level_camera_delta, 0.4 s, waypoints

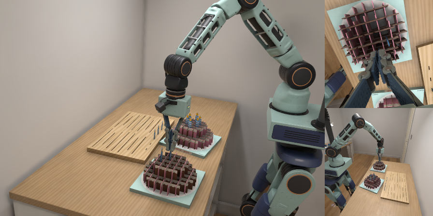R 62 529 970, -1 100 0, -94 0 35, 1. Base. Camera 669, 2 37 93, 100 -6 0

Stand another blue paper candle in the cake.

R500494500500500500515 B500500500
